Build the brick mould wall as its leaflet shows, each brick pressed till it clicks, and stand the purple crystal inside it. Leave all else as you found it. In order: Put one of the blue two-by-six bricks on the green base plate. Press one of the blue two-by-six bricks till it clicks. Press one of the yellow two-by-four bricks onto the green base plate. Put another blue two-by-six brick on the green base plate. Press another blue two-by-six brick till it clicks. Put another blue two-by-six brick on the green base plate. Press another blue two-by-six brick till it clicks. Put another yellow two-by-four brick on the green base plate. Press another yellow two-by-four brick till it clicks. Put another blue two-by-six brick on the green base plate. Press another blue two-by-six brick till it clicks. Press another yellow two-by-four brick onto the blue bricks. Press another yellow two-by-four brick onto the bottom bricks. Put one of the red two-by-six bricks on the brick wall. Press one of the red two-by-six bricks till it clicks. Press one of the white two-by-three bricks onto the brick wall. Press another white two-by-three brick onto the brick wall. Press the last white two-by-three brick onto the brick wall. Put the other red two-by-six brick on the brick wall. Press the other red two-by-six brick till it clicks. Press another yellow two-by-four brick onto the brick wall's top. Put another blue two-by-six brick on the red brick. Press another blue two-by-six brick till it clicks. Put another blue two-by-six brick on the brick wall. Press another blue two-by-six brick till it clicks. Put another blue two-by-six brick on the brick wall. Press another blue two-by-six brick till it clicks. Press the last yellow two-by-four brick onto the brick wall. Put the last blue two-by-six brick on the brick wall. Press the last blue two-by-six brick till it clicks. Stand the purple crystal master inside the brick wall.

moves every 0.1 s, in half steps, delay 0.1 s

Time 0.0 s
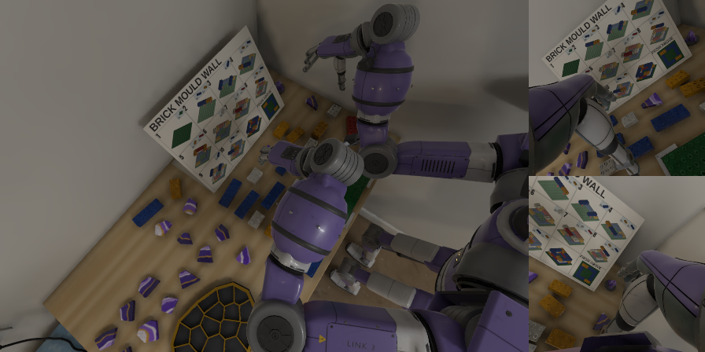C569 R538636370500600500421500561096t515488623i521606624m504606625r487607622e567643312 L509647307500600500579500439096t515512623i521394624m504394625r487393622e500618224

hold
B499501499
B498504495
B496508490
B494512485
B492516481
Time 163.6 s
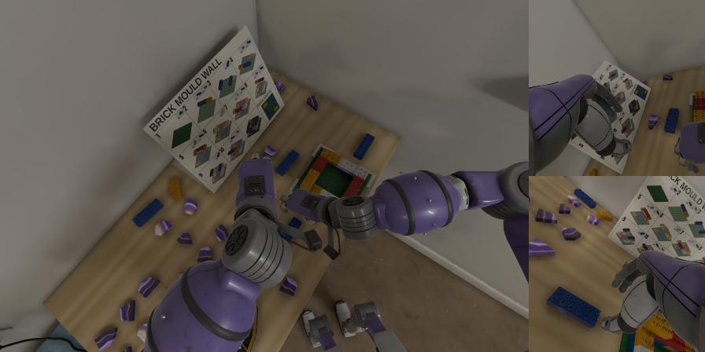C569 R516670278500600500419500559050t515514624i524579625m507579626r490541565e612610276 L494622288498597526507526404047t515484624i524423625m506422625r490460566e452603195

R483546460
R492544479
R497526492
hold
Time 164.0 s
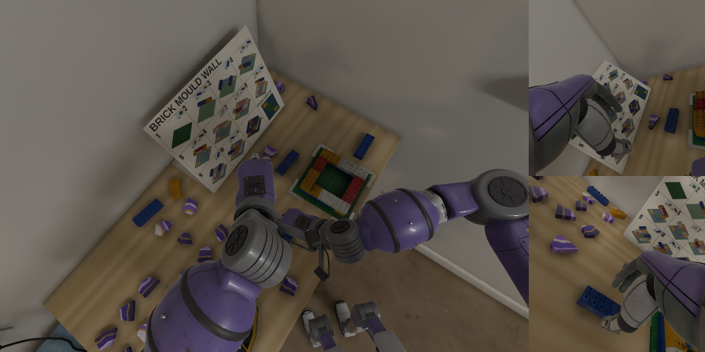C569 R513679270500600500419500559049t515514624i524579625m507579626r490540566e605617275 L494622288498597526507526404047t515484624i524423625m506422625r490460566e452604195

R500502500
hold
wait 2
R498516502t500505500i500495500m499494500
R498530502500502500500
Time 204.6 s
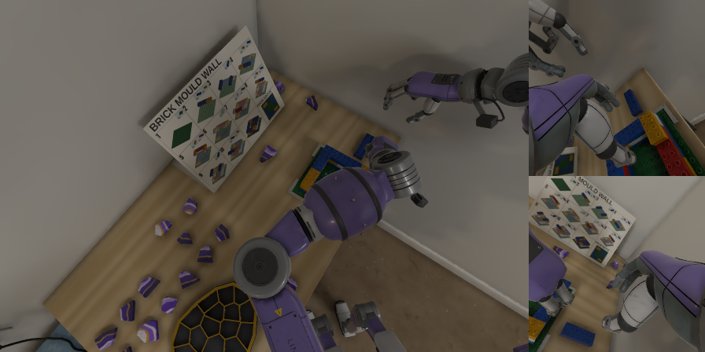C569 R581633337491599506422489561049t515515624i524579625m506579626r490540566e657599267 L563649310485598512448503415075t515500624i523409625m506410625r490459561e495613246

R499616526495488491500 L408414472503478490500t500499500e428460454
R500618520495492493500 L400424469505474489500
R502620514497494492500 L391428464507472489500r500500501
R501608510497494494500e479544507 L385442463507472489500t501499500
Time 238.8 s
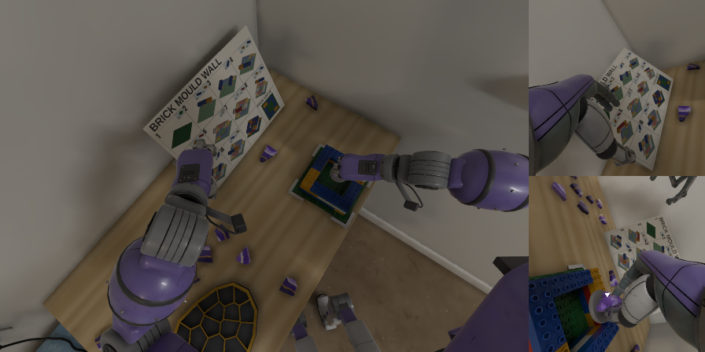C569 R549660309487590542401487498009t516528624i516558625m506545563r489543556e647609266 L466622294497597526509526404074t515498624i523409625m506409625r490460566e434632215

R502584500500486502500
R500574498
R500556498
R502532500
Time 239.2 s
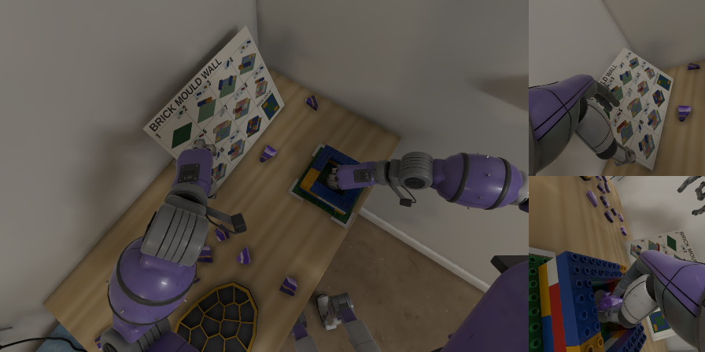C569 R549677308480590539403486482009t516528624i516558625m506545563r489543556e646615267 L466622294497597526509526404074t515498624i523409625m506409625r490460566e434632215

hold
R500500500
hold
Rt501513497i502486495
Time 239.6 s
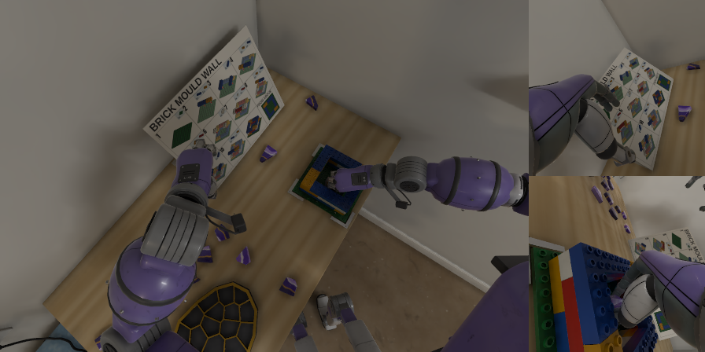C569 R549681308480590539403486482009t516528624i516558625m506545563r489543556e646617267 L467622294497597526509526404074t515498624i523409625m506409625r490460566e434632215

R500500500t500506499i500494498
R500502500t500499500i500501500
hold
Rt500499500i500502500
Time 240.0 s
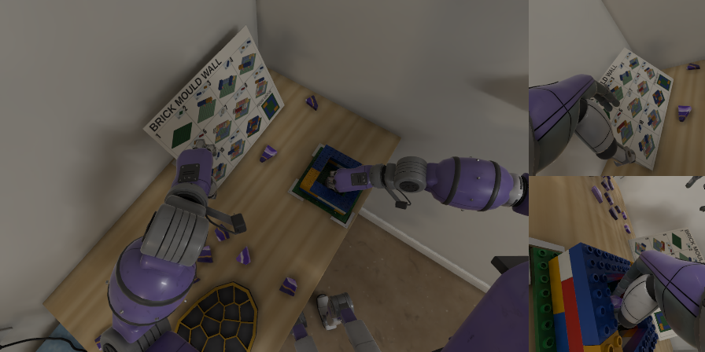C569 R549681308480590539403486482012t515526624i516560626m506545563r489543556e646617267 L467622294497597526509526404074t515498624i523409625m506409625r490460566e434632215

Rt500498500i500502500
Rt500496500i499505500m500500501
Rt500494500i499508500m500501503r500498505
Rt500494500m500499506r501497506
Rt500495500m500497506r501498507
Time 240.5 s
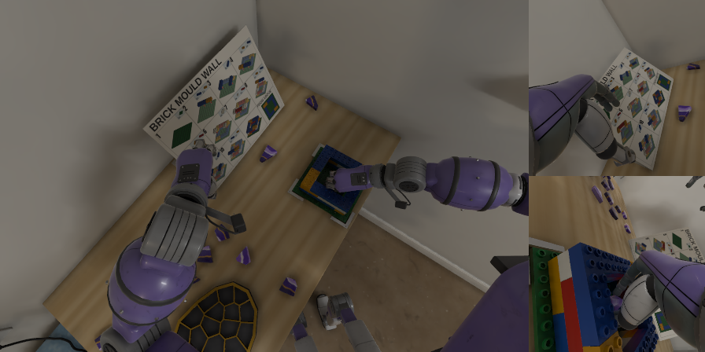C569 R549681308480590539403486482019t515522624i515567625m506546565r489541558e646617267 L466622294497597526509526404074t515498624i523409625m506409625r490460566e434632215

Rm500498506r500500506
Ri500501500m500500505r500500504
hold
Ri500501500m500500502r500500501
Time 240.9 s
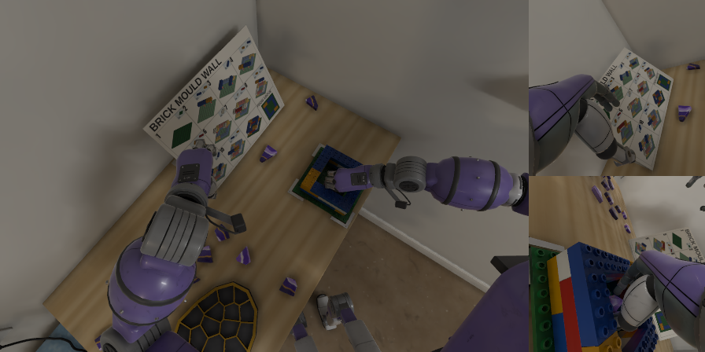C569 R549681308480590539403486482021t515520624i515569625m506543572r490540565e646617267 L466622294497597526509526404074t515498624i523409625m506409625r490460566e434632215

hold
R500482498t501499501i499502500m500500501
R500458498
R500428500t501502500i499500500
R500408500500502500500t500504500i500499500e507464493
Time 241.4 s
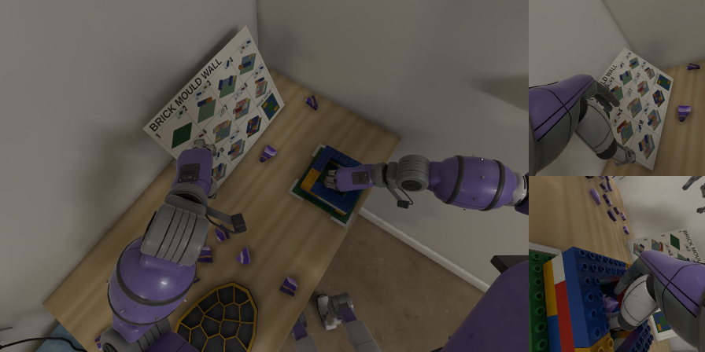C569 R549675308480590539403486482023t515519625i515570625m507543574r490540566e647614266 L467622294497597526509526404074t515498624i523409625m506409625r490460566e434632215

R501390494492508497500t500505500e507452493
R502382486481516492500e500444498
R505396473468526488500
R506410465458536485500
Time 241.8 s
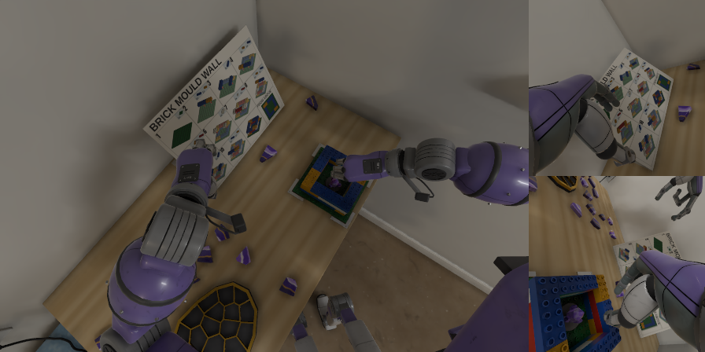C569 R550655306485593535401488489018t515524625i515570625m507543574r490540566e648606265 L467622294497597526509526404074t515498624i523409625m506409625r490460566e434632215

R508440463454538487500
R510470467454538489500
R507490477469526494500
R503498492488510497500
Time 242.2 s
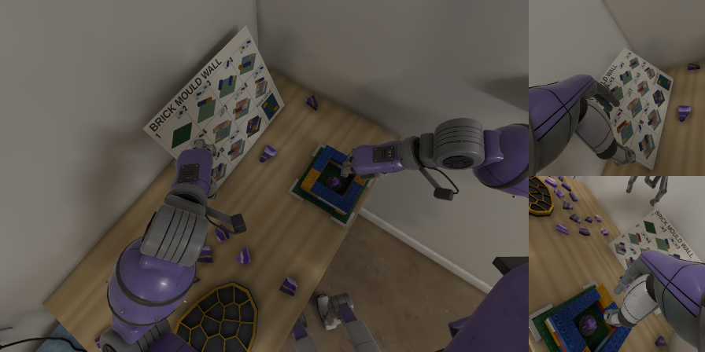C569 R552642297500600503402499520017t516524625i515570625m507543574r490540566e645598266 L466622294497597526509526404074t515498624i523409625m506409625r490460566e434632215

hold
hold
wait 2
R498502502
hold
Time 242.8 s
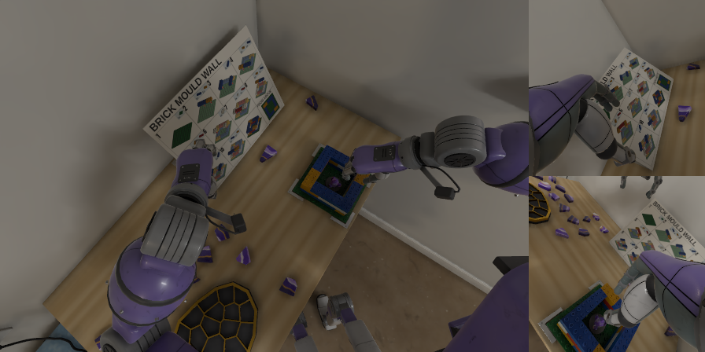C569 R552641296500600500403500522017t516524625i515570625m507543574r490540566e645598266 L466622294497597526509526404074t515498624i523409625m506409625r490460566e434632215

hold
hold
hold
hold
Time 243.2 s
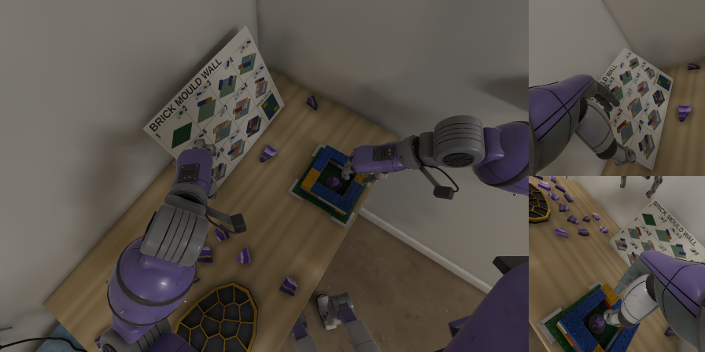C569 R552642296500600500403500522017t516524625i515570625m507543574r490540566e645598266 L466622294497597526509526404074t515498624i523409625m506409625r490460566e434632215

hold
hold
hold
hold
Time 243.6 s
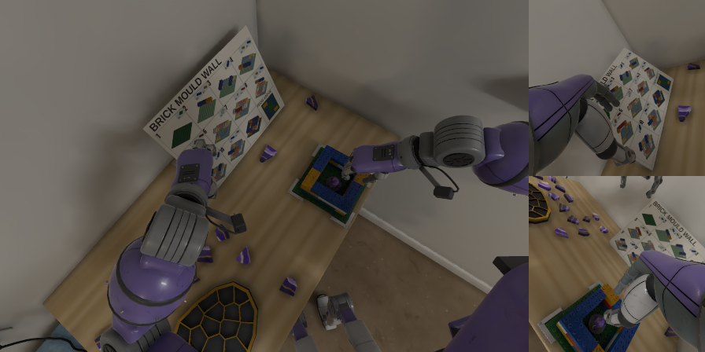C569 R552642296500600500403500522017t516524625i515570625m507543574r490540566e645598266 L466622294497597526509526404074t515498624i523409625m506409625r490460566e434632215

done
